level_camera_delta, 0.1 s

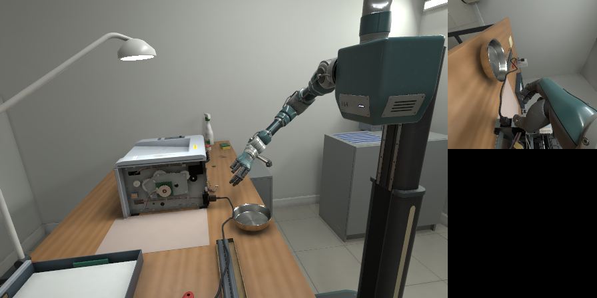R 18 417 915, -70 67 -24, 5 -29 -96, 32, tips 15 23 124, 24 71 126, 6 70 126, -10 40 66, -22 39 60. Camera 530, -2 28 96, 100 5 0

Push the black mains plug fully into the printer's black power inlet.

done
